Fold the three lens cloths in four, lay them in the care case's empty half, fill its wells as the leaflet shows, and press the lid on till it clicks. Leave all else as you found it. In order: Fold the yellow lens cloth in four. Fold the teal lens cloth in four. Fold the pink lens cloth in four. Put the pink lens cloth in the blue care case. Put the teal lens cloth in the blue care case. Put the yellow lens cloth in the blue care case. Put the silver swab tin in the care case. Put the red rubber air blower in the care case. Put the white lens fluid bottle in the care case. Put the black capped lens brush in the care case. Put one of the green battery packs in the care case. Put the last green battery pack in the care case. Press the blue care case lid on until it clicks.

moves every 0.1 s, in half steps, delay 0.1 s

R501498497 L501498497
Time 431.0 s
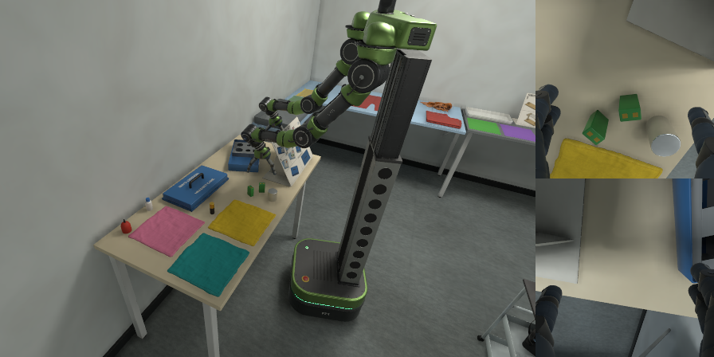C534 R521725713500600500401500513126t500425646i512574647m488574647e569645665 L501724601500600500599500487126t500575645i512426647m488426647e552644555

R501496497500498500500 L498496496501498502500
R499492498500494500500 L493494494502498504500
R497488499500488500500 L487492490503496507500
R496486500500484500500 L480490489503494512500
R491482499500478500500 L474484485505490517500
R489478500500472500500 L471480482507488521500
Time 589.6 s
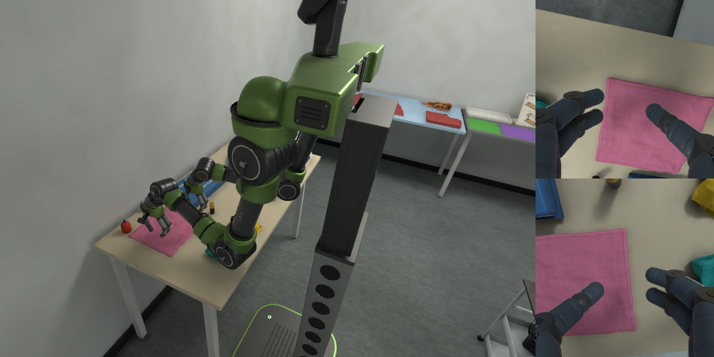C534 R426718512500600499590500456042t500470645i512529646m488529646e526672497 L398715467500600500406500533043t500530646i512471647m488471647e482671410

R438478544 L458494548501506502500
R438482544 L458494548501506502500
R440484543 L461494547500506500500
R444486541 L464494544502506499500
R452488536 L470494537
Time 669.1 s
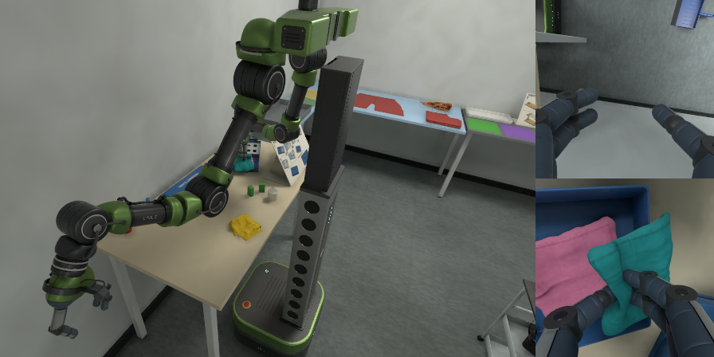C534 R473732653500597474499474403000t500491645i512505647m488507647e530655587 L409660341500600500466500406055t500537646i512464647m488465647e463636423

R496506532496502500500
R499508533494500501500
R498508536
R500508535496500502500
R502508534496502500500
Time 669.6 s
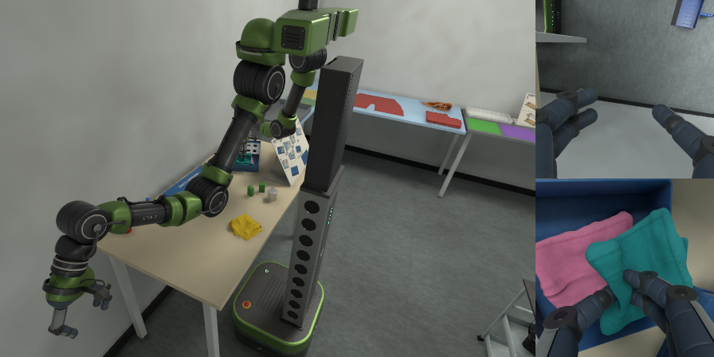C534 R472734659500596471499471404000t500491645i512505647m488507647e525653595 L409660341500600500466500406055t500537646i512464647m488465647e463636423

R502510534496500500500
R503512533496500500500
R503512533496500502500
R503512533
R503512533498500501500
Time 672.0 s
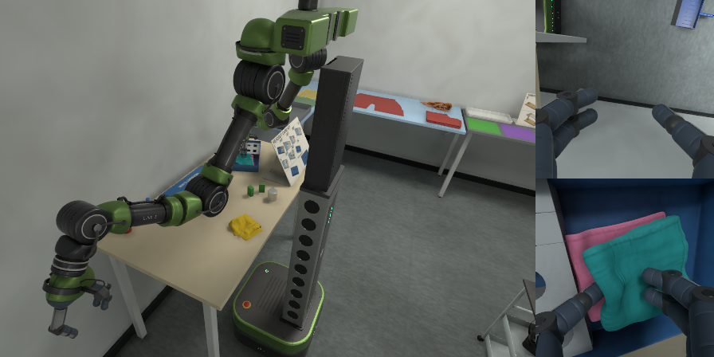C534 R472739674500597475499475403047t500467645i512531646m488531646e519647607 L409660341500600500466500406055t500537646i512464647m488465647e463636423

R503496503515500500500
R502494506515500500500t500501500
R503494507515500500500
R503490512515500500500
R503490512515500500500
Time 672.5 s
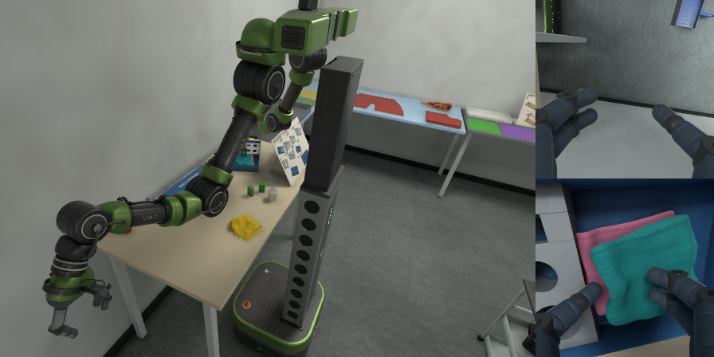C534 R472738676500599486499486401046t500468645i512531647m488531647e521650602 L409660341500600500466500406055t500537646i512464647m488465647e463636423

R501490513513500501500
R501490513513500499500
R503490512511500500500
R502488510511500500500
R503486507509500501500
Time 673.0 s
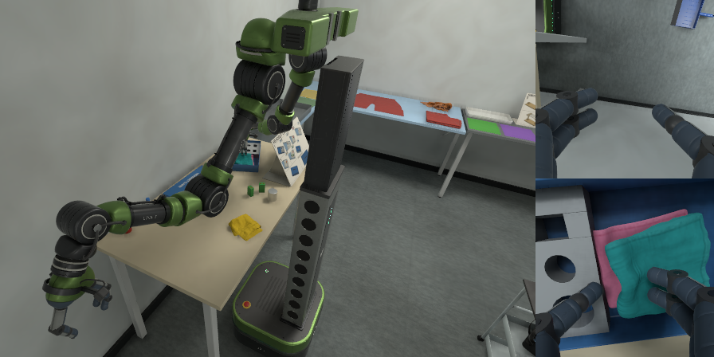C534 R472736678500600495499495400046t500468645i512531647m488531647e522651600 L409660341500600500466500406055t500537646i512464647m488465647e463636423

R503484507
R502486506504500500500
R502486506504500500500
R502488504
R503490503
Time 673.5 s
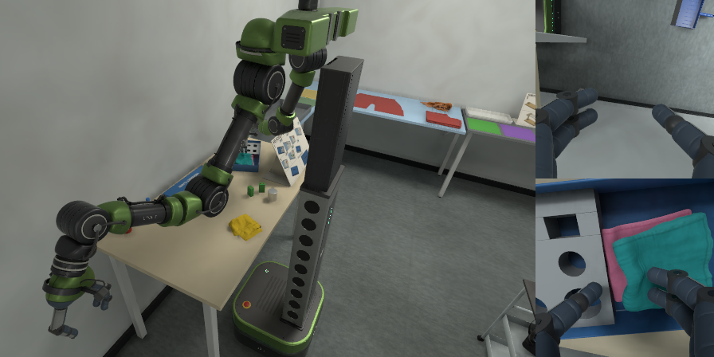C534 R472733680500600499499499400046t500468645i512531647m488531647e523652598 L409660341500600500466500406055t500537646i512464647m488465647e463636423

R503492501
R503494501
R504490498
R504484494
R503474488
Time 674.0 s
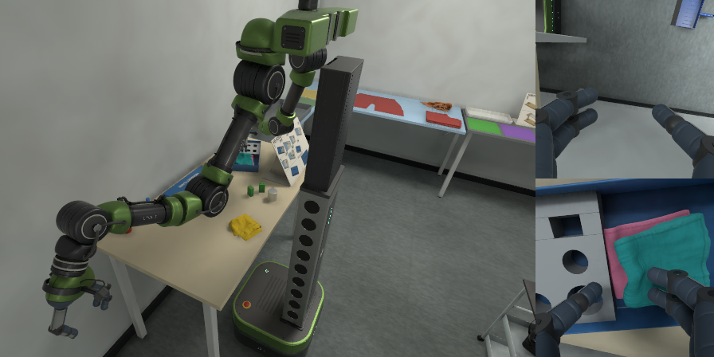C534 R472731679500600499499499400046t500468645i512531647m488531647e524652597 L409660341500600500466500406055t500537646i512464647m488465647e463636423

R503464481
R504456474
R505452465
R504452459
R504454453500500500500
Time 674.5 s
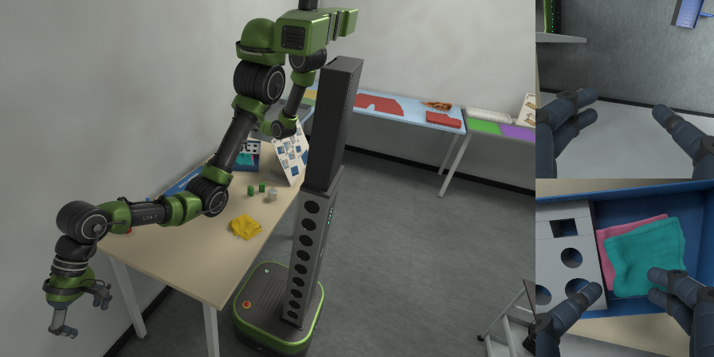C534 R472722673500600500499500400046t500468645i512531647m488531647e528654591 L409660341500600500466500406055t500537646i512464647m488465647e463636423

R502458449
R501464447
R502472449
R503478455
R500484465
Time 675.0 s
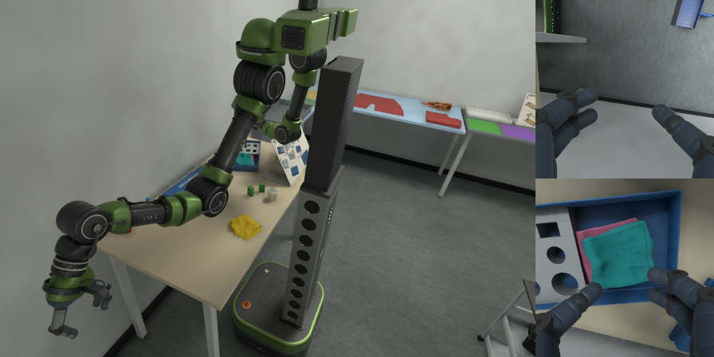C534 R472714661500600500499500400046t500468645i512531647m488531647e533656583 L409660341500600500466500406055t500537646i512464647m488465647e463636423

R502490473
hold
R502498495
hold
hold
R502498490
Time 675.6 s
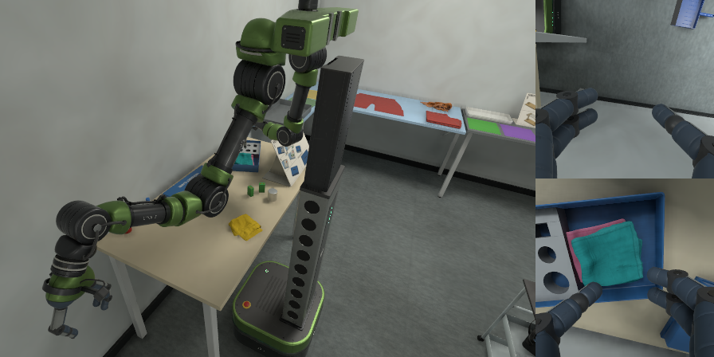C534 R472713658500600500499500400046t500468645i512531647m488531647e535657581 L409660341500600500466500406055t500537646i512464647m488465647e463636423

R503496477500498500500
R502494458500496500500
R501492445500494500500
R500490428500492500500
R501490415500490500500
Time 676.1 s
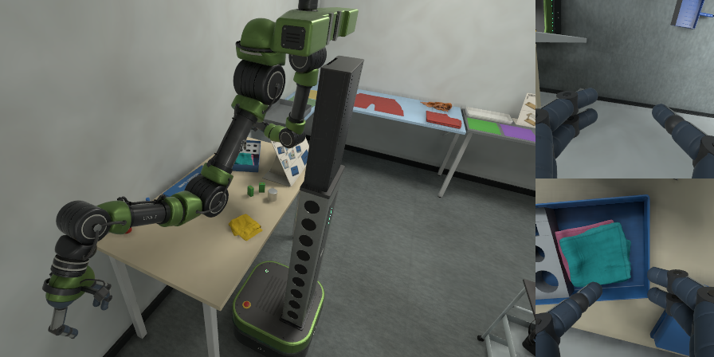C534 R472711649500600500502500400046t500468645i512531647m488531647e539657577 L409660341500600500466500406055t500537646i512464647m488465647e463636423

R502490402500488500500
R501490395500486500500
R502490393498486501500
R503492390498484501500
R505496389498484501500
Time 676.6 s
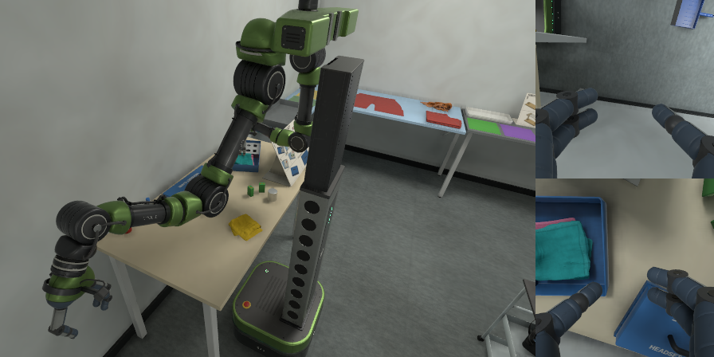C534 R472709626500600501512501401046t500468645i512531647m488531647e550657569 L409660341500600500466500406055t500537646i512464647m488465647e463636423

R508498390498482501500
R508500390498480501500
R509502389498478501500
R511504389498478501500
R514506390498476501500
